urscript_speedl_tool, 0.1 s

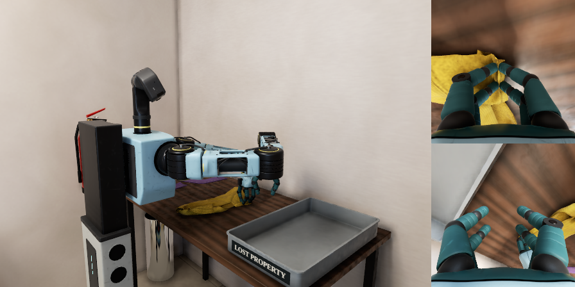R 212 430 1197, 1 100 0, -98 1 18, 45, tips 19 -31 131, 19 30 131, -19 31 131, -19 -31 131. L 152 545 1362, 0 100 0, 42 0 -91, 0, tips 19 -1 130, 19 -16 129, -19 -15 130, -19 1 130. Base. Camera 562, 0 18 98, 100 0 0

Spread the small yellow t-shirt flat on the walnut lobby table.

speedl(in_tool([0.000, 0.000, 0.000, 0.00, 0.00, 0.00]), a=5) # right
rq_move(153) # right
set_thumb([0.000, 0.000, 0.000]) # right
set_index([0.000, 0.000, 0.000]) # right
set_middle([0.000, 0.000, 0.000]) # right
set_ring([0.000, 0.000, 0.000]) # right
speedl(in_tool([-0.006, -0.019, -0.062, 0.00, 0.00, 0.00]), a=5) # left
rq_move(254) # left
set_thumb([0.000, 0.000, 0.000]) # left
set_index([0.000, 0.000, 0.000]) # left
set_middle([0.000, 0.000, 0.000]) # left
set_ring([0.000, 0.000, 0.000]) # left
set_base([0.000, 0.000, 0.00])
